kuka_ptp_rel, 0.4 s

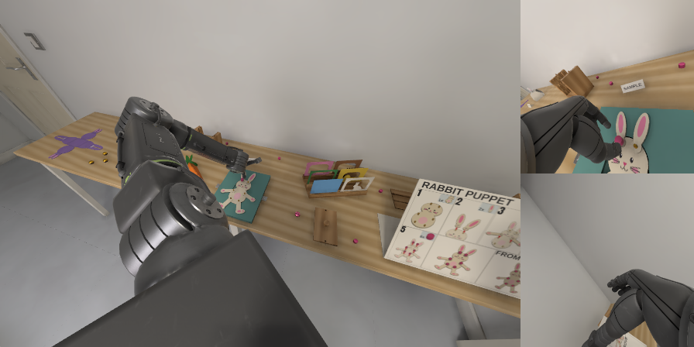R joints 52 72 -23 128 41 -62 129, 541 -278 547, 75 63 -21, 65 -76 5, 81, tips 13 -10 103, 18 89 104, 3 90 105, -11 90 102, -24 88 86. L joints 35 93 -80 103 31 -53 132, 348 587 74, 17 -3 -99, -15 -99 0, 16, tips 13 -20 104, 12 -59 106, 6 -37 60, -8 -35 54, -18 -34 49. Torso joints 758. Base. Head 56 46. Camera 98 68 669, 39 58 -72, 83 -56 0

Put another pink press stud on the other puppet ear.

R: PTP_REL {A1 0.15, A2 -0.26, A3 -0.15, A4 -0.15, A5 -0.09, A6 -0.11, A7 -0.15}
L: PTP_REL {A1 0.69, A2 -1.75, A3 2.36, A4 10.34, A5 -9.01, A6 0.99, A7 -2.24}
L: GRIP(15.4)
L: SET_middle({middle_x -1.0, middle_y 0.1, middle_z 1.5})
L: SET_ring({ring_x 0.0, ring_y 1.1, ring_z 0.5})
L: SET_little({little_x -0.1, little_y 0.3, little_z 1.2})
